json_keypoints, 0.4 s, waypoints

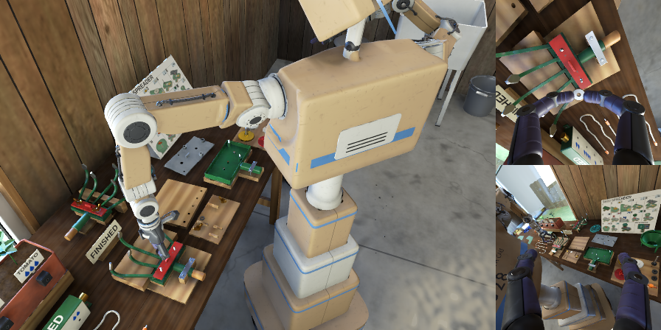R 339 -123 1351, 7 91 -40, 86 -26 -44, 126, tips 0 -74 146, 0 74 147. L -3 593 964, 0 0 -100, -96 -26 0, 12, tips 0 15 129, 0 -13 130. Base. Camera -685 579 1955, 65 -27 -71, -39 -92 -1
{"right": {"points": [330.0, -232.7, 1399.5, 275.6, -104.3, 1382.9, 401.5, -142.3, 1319.3], "thumb": [0.0, -74.4, 146.1], "index": [0.0, 73.7, 146.7]}, "left": {"points": [-3.0, 593.3, 1084.4, -18.6, 589.1, 964.4, 12.2, 597.5, 964.3], "thumb": [0.0, 15.1, 129.4], "index": [0.0, -13.4, 130.3]}, "base": [0.0, 0.0, 0.000]}

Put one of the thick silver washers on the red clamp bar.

{"right": {"points": [330.2, -232.1, 1399.5, 275.9, -103.6, 1382.9, 401.8, -141.6, 1319.3]}, "left": {"points": [-12.6, 603.9, 1036.1, -22.5, 601.7, 916.1, -3.2, 606.9, 916.1], "thumb": [0.0, 11.7, 127.6], "index": [0.0, -8.1, 127.8]}}
